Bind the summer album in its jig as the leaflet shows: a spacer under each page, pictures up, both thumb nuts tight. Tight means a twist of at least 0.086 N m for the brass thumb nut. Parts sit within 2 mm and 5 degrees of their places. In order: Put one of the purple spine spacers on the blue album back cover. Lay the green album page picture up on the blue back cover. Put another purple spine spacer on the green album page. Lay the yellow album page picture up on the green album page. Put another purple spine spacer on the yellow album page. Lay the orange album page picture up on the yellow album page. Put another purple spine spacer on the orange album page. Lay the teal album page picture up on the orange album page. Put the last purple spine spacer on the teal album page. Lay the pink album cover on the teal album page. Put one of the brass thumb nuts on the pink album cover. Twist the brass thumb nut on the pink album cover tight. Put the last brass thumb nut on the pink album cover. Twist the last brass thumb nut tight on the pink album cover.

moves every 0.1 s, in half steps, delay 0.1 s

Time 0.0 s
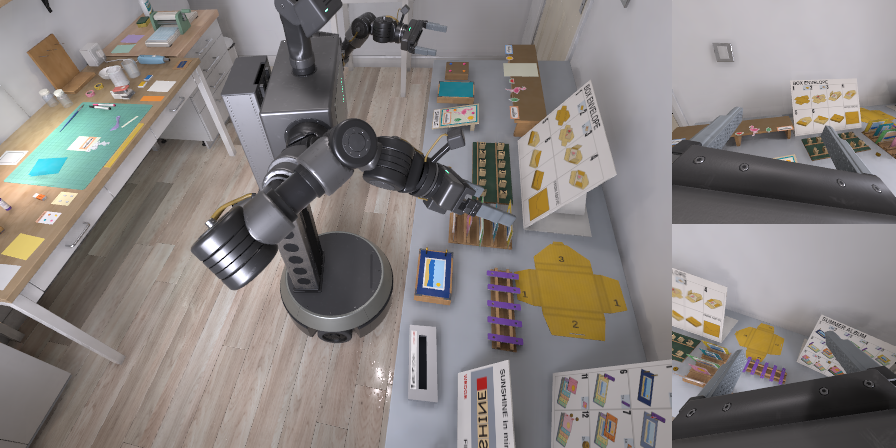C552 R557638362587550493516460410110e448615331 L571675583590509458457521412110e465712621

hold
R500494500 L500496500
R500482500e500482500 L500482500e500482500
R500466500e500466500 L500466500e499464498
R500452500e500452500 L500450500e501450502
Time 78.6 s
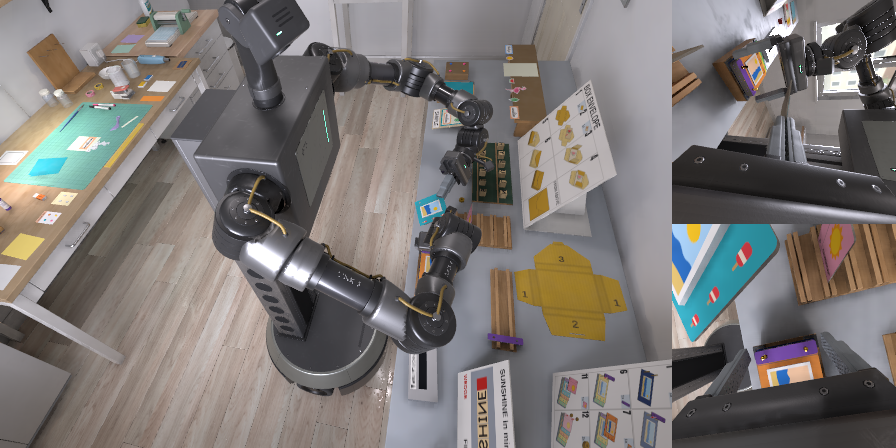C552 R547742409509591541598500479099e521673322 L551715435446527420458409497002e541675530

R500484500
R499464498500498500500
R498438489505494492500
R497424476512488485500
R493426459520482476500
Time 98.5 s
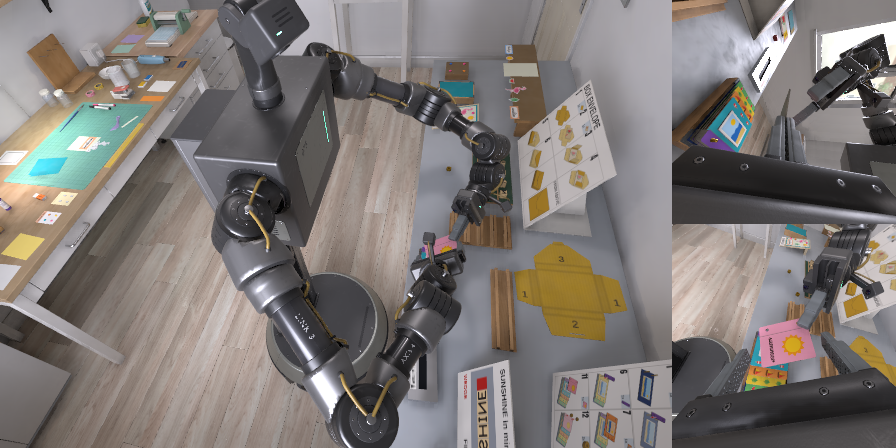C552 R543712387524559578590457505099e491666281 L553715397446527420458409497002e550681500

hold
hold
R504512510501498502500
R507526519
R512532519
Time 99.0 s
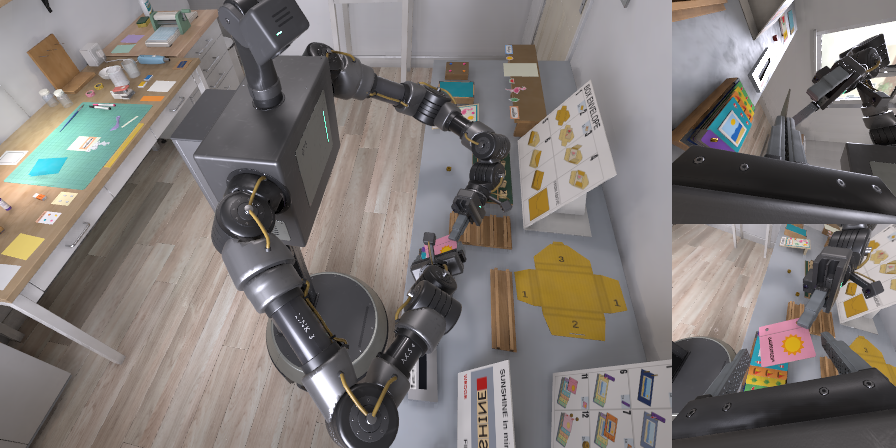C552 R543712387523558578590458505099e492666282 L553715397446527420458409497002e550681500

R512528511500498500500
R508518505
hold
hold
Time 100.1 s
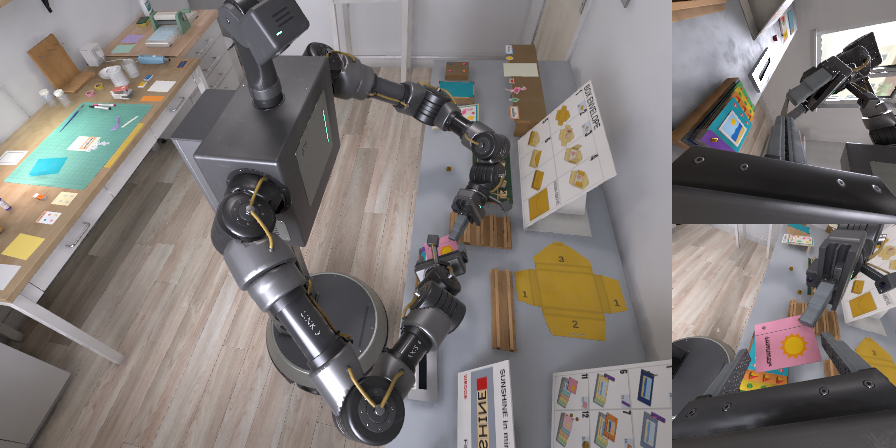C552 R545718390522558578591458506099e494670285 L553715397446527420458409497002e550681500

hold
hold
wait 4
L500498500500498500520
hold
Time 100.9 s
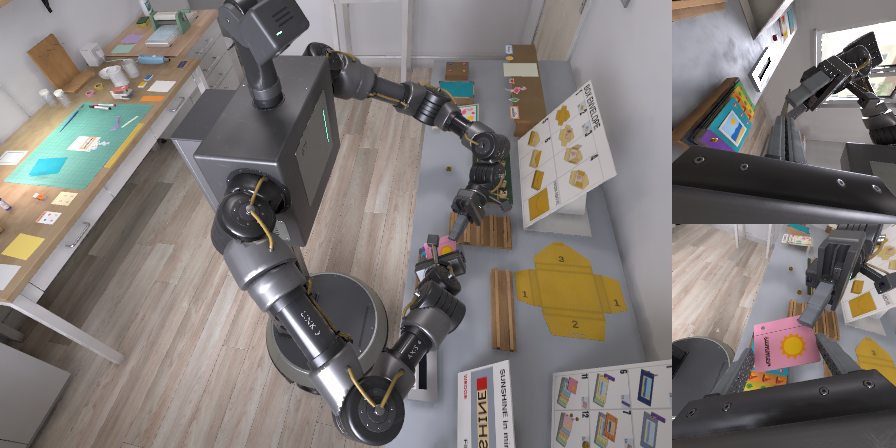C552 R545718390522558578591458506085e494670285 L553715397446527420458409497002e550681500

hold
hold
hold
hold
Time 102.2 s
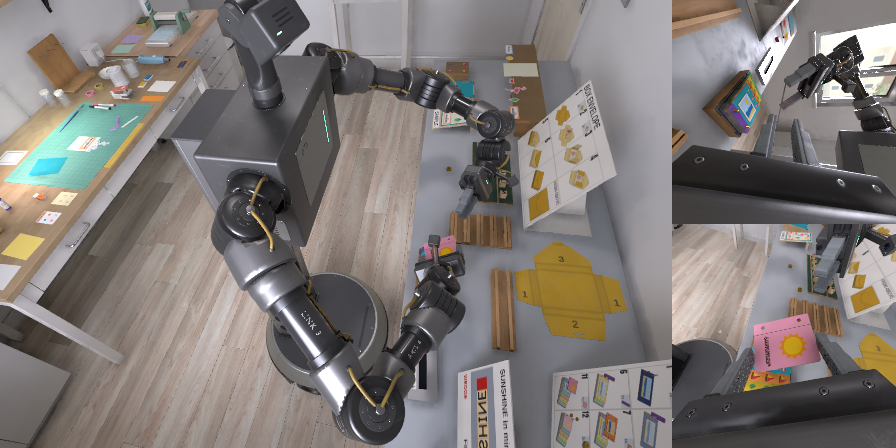C552 R545720390522559577593463502085e494671286 L562710417447527420458409497022e550673513

R493546500503524538500 L520488599
R493546500502524537500 L519488594
R494540499501520532500 L518488588
R494532499502514525500 L514490571500502500500e504452526
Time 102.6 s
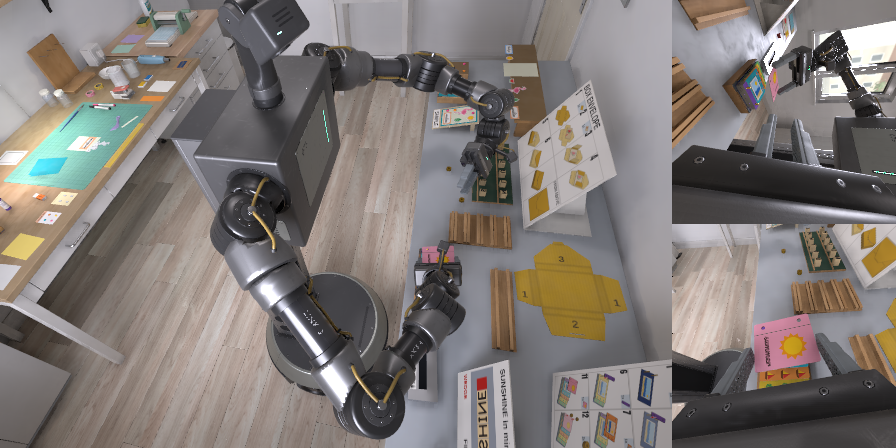C552 R544729390518563576598488487085e494675288 L566708438447527420458409497022e549665524

R497524499501510513500 L510494553e504456518
R498514501500504504500 L505496530e505470511
R500506500
R500502500500500500500
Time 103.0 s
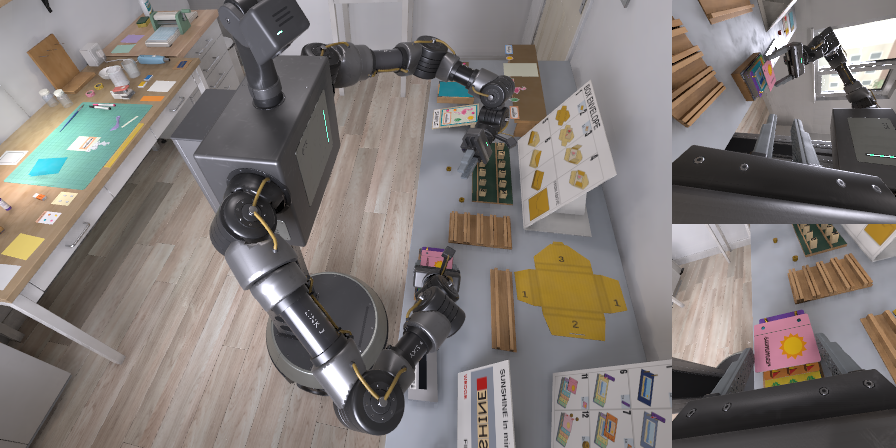C552 R543734390516564575598500479085e494677290 L568706449447527420458409497022e550657528

L500500500
L500500500
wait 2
R501500513
R504504526
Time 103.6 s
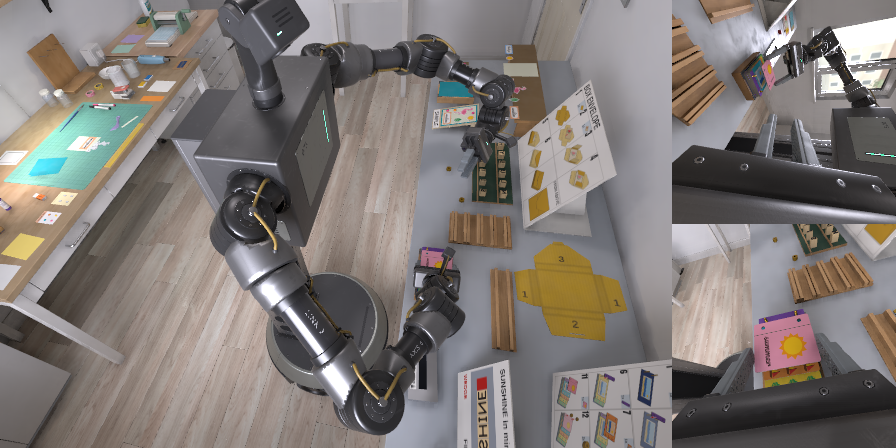C552 R543734390516564575598500479085e494677290 L568706449446527420458409497022e550657528

R507506533
R507506531
R505506523
R502506511
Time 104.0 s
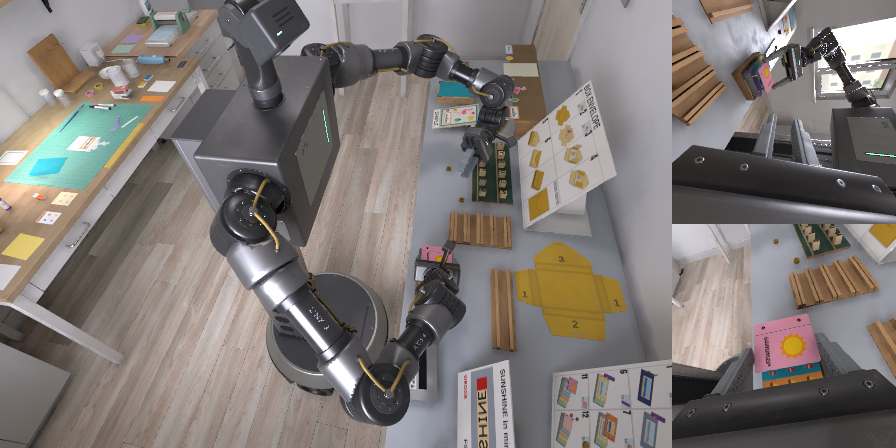C552 R544735396516564575598500480085e497679294 L568706449446527420458409497022e550657528

R499508503
R500508500
R498510501
R500512500
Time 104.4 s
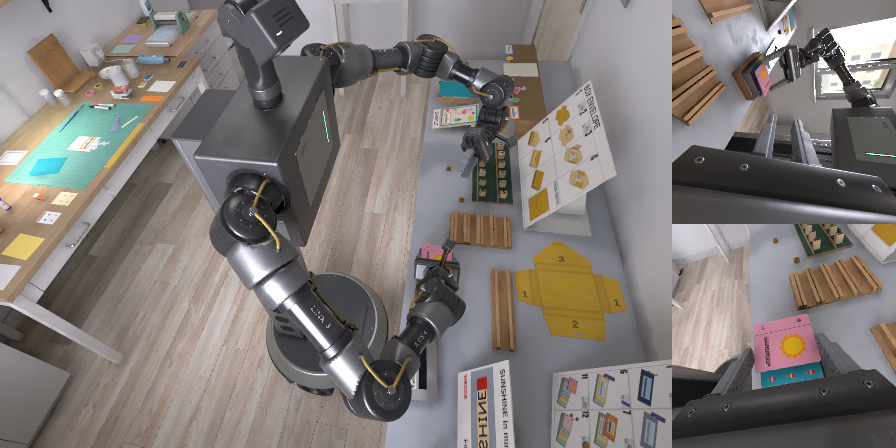C552 R544737397516564575598500479085e498680296 L568706449446527420458409497022e550657528

R500514500
R500512500
R499508498
R499502498500498500514
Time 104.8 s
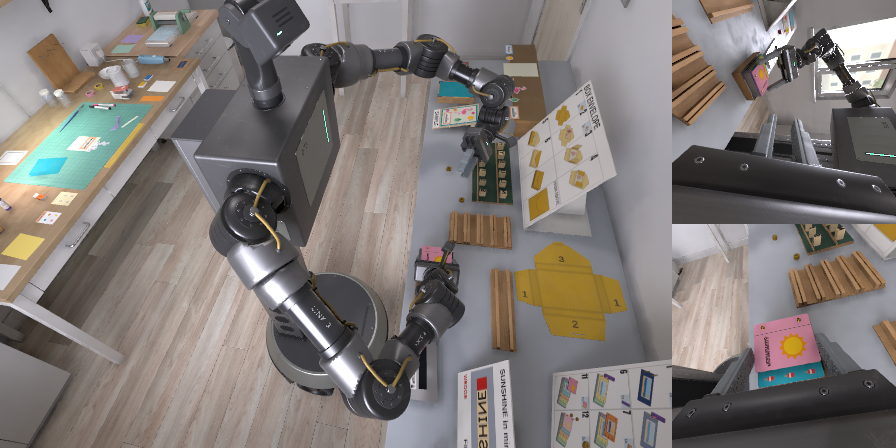C552 R545739397516564575598500479085e497682296 L568706449446527420458409497022e550657528

R500500500500498500513
hold
hold
hold
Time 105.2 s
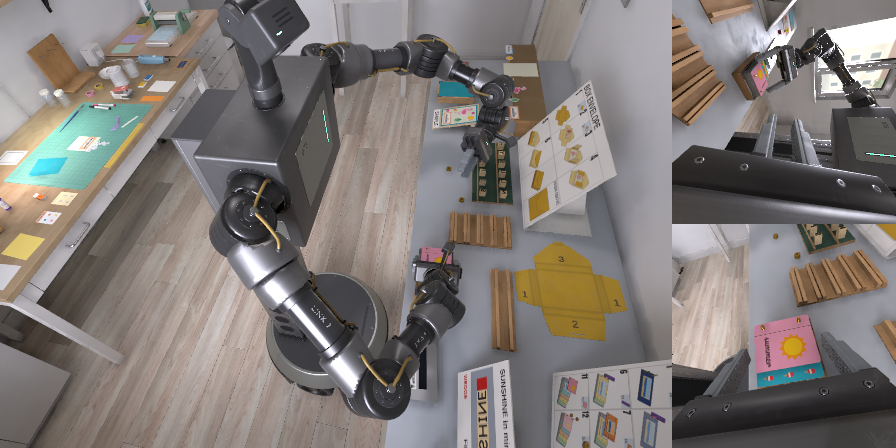C552 R545740397515564575598500480098e498682296 L568706449446527420458409497022e550657528

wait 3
R500484500 L501506502507494496512
R499464498500502500500 L505514504516488492500
R499438491500504500500e507462477 L508524509528480487500
R495424477498508501500e500454467 L513530513539472483500
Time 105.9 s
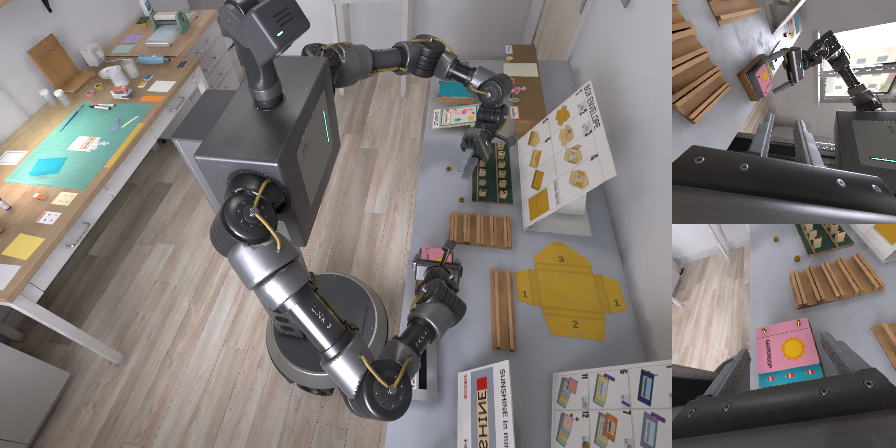C552 R545737397516564575598500480098e498680295 L568708450450533420456411491034e548658531

R491430444498516501500e474454448 L518536517548464479500
R485452415497526502500 L519536519550460478500
R483468395495532503500 L517538520554460480500
R481474391496534505500 L516538521555462487500
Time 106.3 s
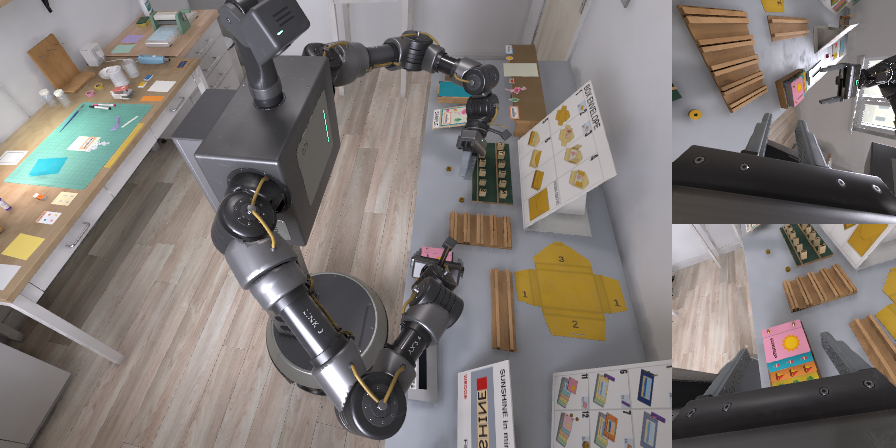C552 R543723387523566572595500469098e493671285 L571715453474562426452425455034e540658541

R482476389496534505500 L518538524557462490500
R483478390495534503500 L517538527557462493500
R484478396494532501500 L514536526557462497500
R484480406497530502500 L511536529559460503500e557468433
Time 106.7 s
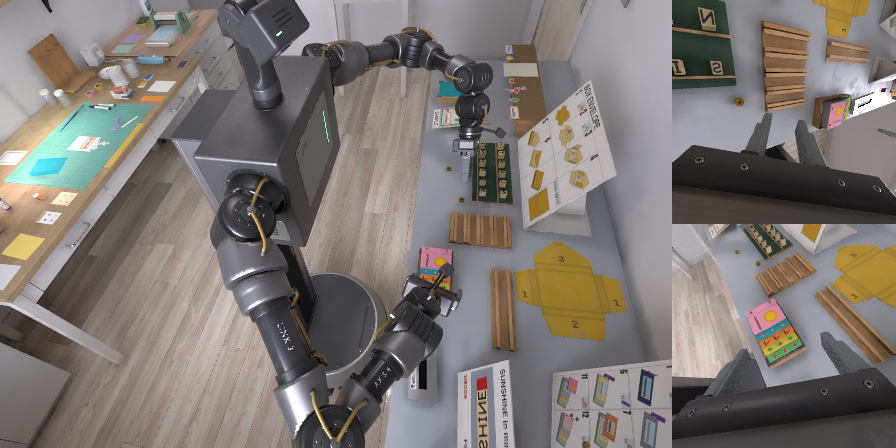C552 R540718365538569562585501447098e476664272 L575722458496587451464453419034e542656540

R488484428498522501500 L510538527558462506500e568456412
R491490449498516501500 L510548527558464506500e567450404
R497496476 L506566520544474506500e552468410
R500498493 L505580516525484503500e532488435
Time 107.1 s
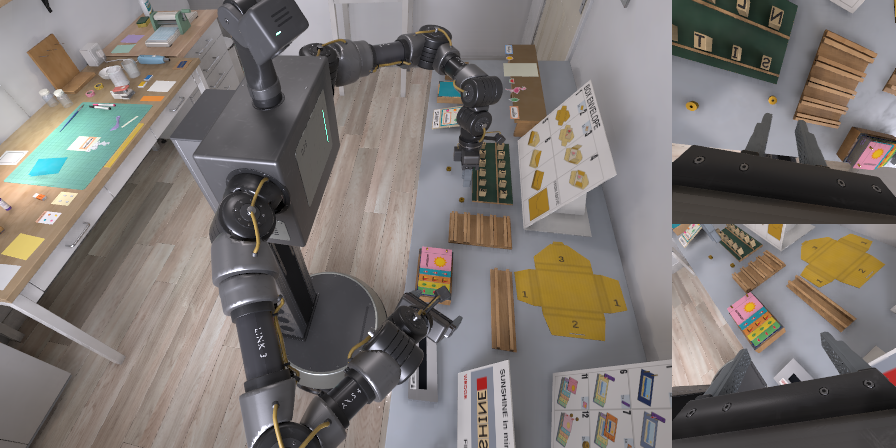C552 R537715350547570553575500434098e464657266 L576731463501599488489488401034e554649525

L502570511511492503500e514506463
R499500503 L500548504
L498522501
hold
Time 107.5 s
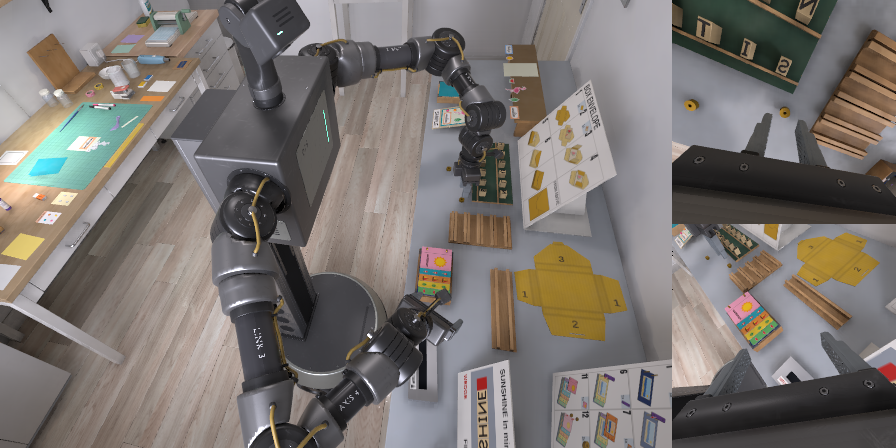C552 R537715349547571553574500433098e463657266 L577744465499600500497500400034e558649516

hold
hold
hold
hold
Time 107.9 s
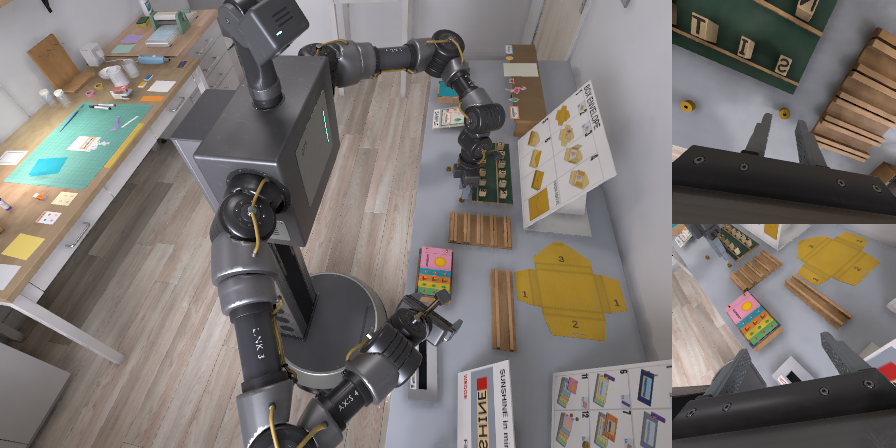C552 R537715348547571553574500433098e463657266 L577745465500600500497500400034e558649516

hold
L499512498
L499524498
L499534498
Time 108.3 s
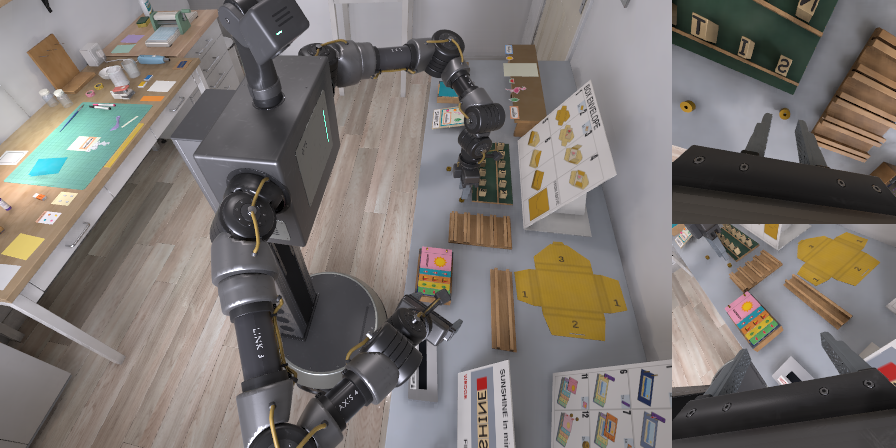C552 R537715349547571553574500433098e463657266 L577746465500600500497500400034e558650515

L501534497499500498500
L501530497
L498524501
L500514500
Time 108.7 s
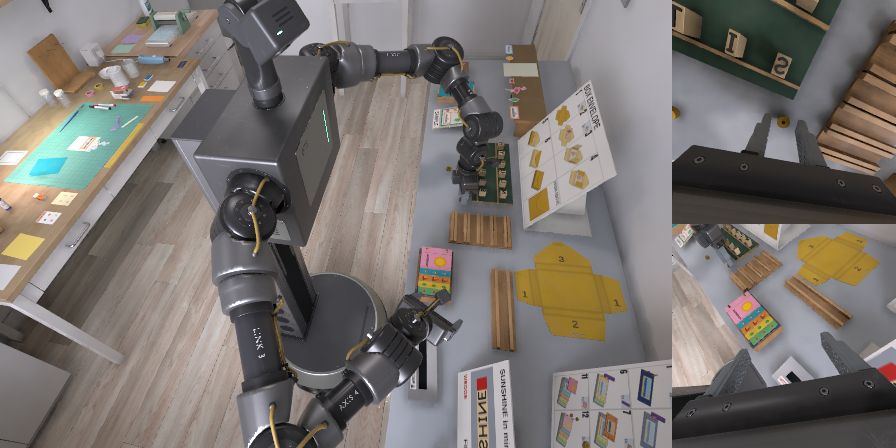C552 R537715349547571553574500433098e463657266 L577752464500600500497500400034e558654514

hold
L500500500
hold
L500500500500500500477
hold
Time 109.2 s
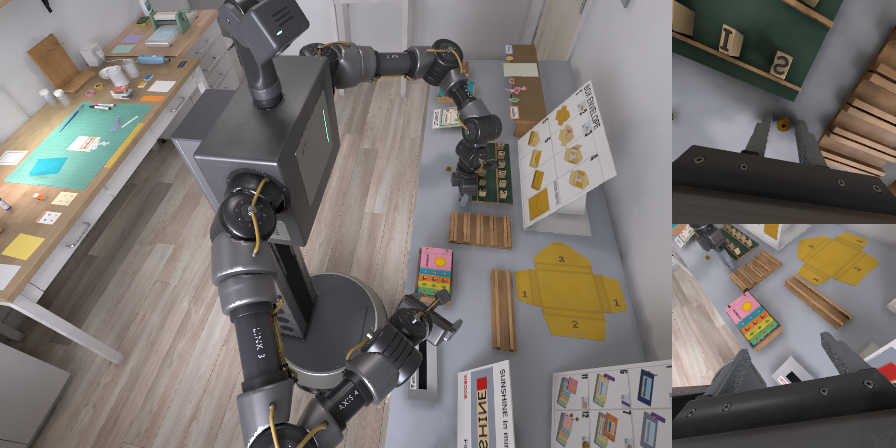C552 R537715349547571553574500433098e463657266 L577754464500600500497500400034e557655514

L500500500
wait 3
L498498501500500500493
L500498500500500500504
L500500500
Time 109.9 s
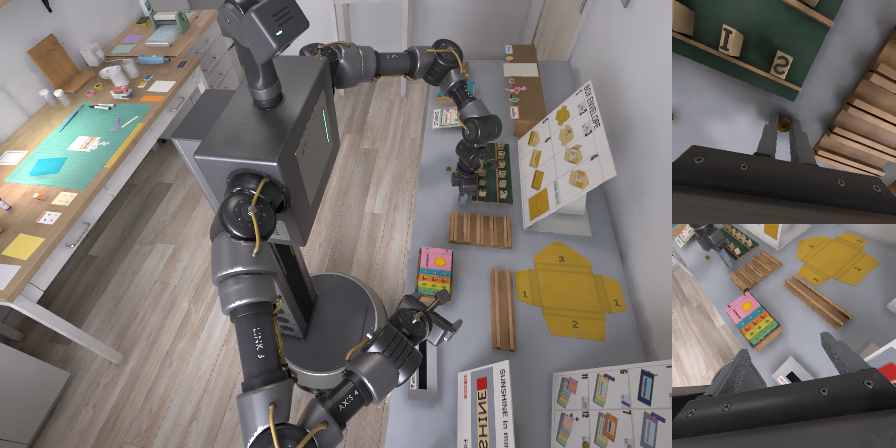C552 R537715349547571553574500433098e463657266 L577754464500600500497500400017e557655514

hold
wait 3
L500484500
L500466500500494500500
L500438500500466500500
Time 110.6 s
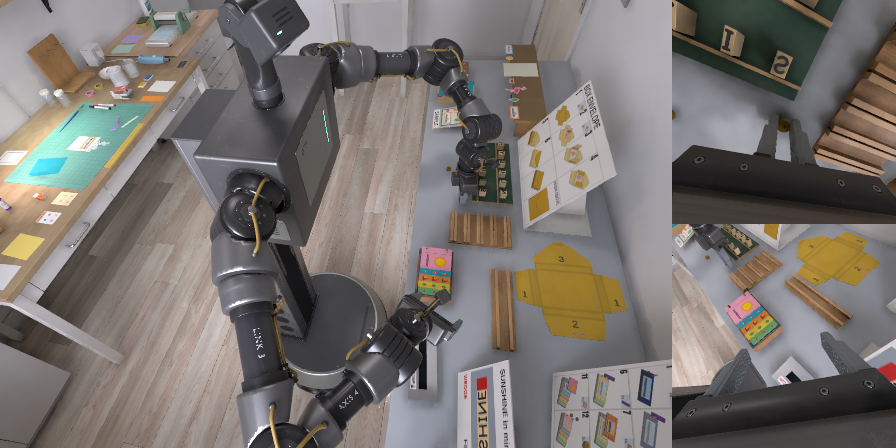C552 R537715349547571553574500433098e463657266 L577752464500600500497500400017e557655514

L499420498500438500500e504458514
L496410490500416500500e513432499
L494416480500406500500e518420484
L485444453501404502500e523436455
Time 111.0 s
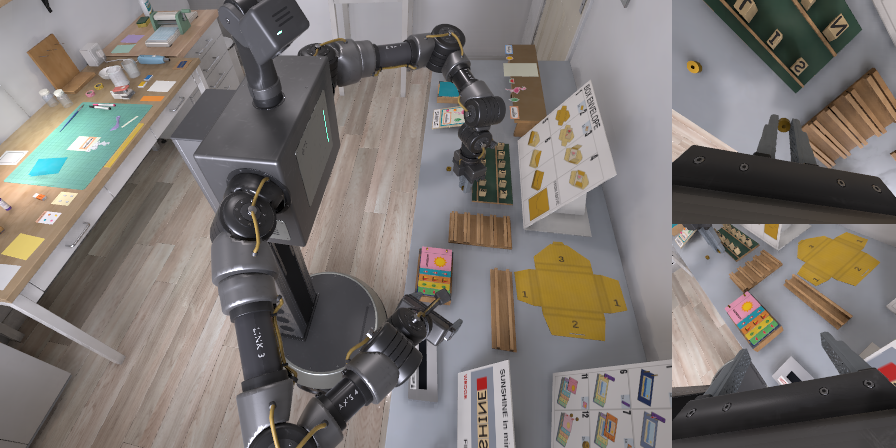C552 R537715349547571553574500433098e463657266 L577737463501600500542499409017e558646516

L476474428499404503500e523470436
L470494408499402503500e526484413
L467502403500404500500e521500409
L465504399500404500500e517502399
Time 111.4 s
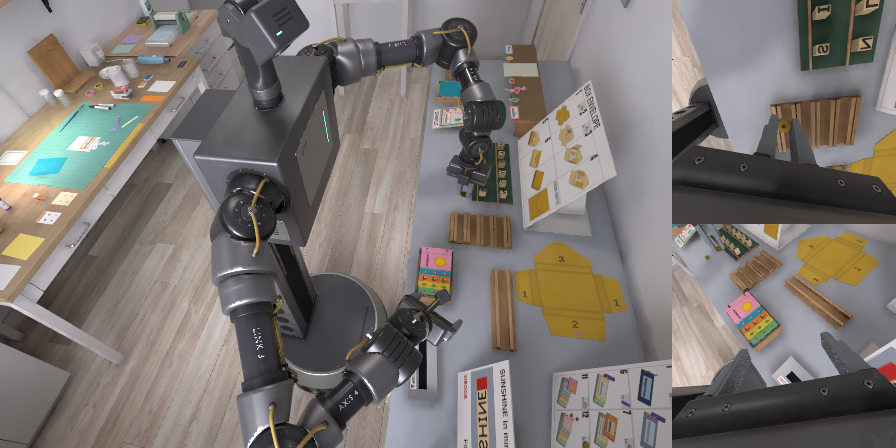C552 R537715349547571553574500433098e463657266 L572732449500600500589500455017e563637505

L464504397500402500500e512504398
L468504400498404501500e507502399
L465506399498402501500e502504397
L468504400499402498500e495510406
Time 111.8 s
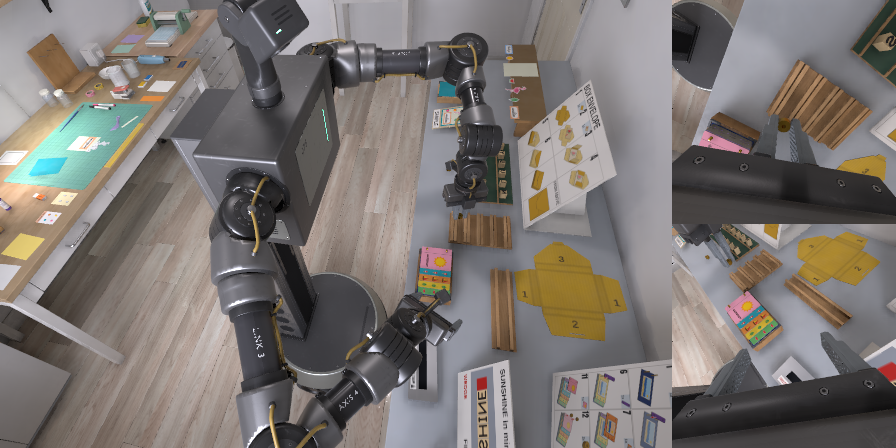C552 R537715349547571553574500433098e463657266 L565733428500600500598500520017e566638485

L466502401499404498500e490508402
L468504411498414501500e488502413
L473504423498426501500
L484506449500450500500
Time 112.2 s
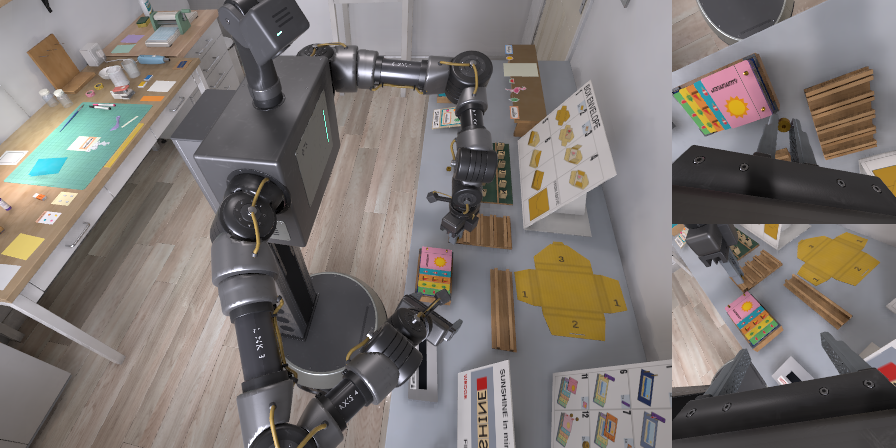C552 R537715349547571553574500433098e463657266 L559733409500600500567500574017e565639465

L490510473500472500500
L496506490499488498500
L499502498
hold
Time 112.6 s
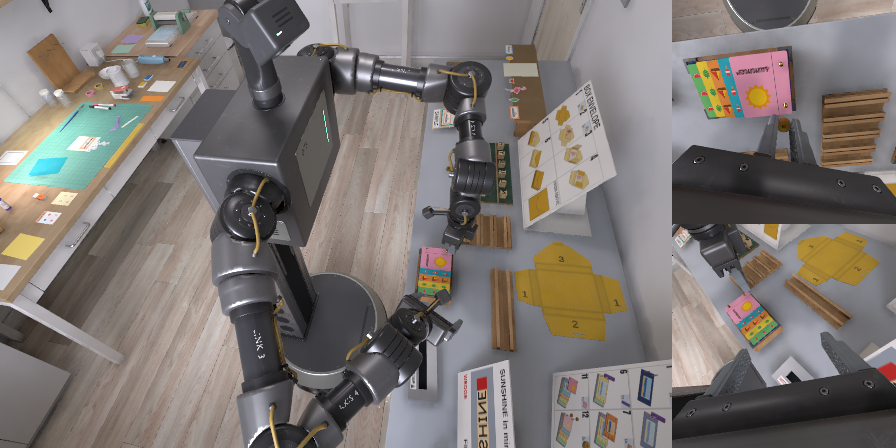C552 R537715349547571553574500433098e463657266 L557735403500600500552500586017e563641458

hold
hold
hold
L501500502
L503500501500498500500
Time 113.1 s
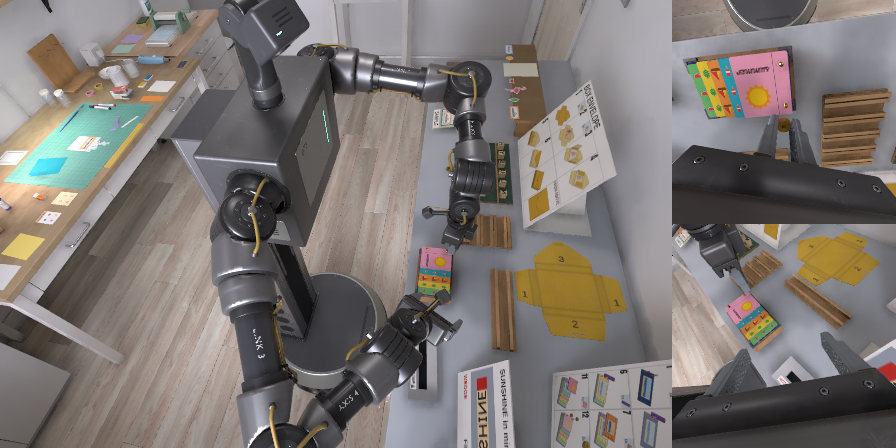C552 R537715349547571553574500433098e463657266 L557735403500600500552500585017e563641458

hold
hold
hold
L492502505
L483504511
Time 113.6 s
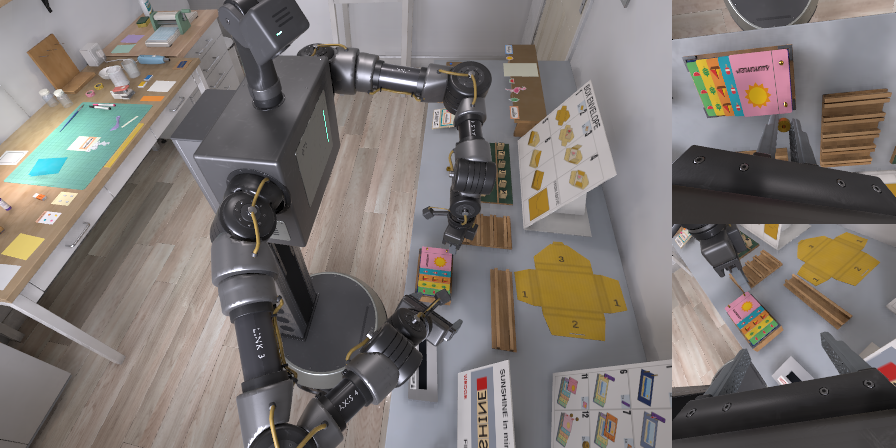C552 R537715349547571553574500433098e463657266 L558735403501600500551500586017e563641458

L480506513
L480506510499500503500
L487506506
L494506501
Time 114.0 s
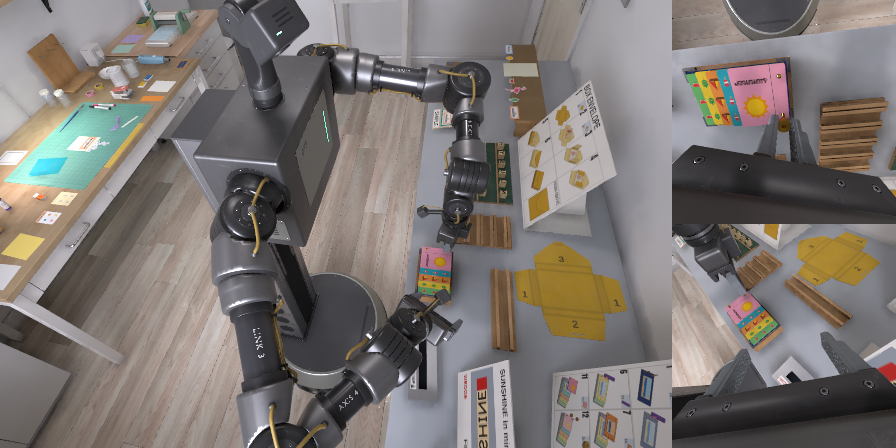C552 R537715349547571553574500433098e463657266 L554736405500600500551500586017e563643460

L500506500
L500508500
L500510500
L498510501
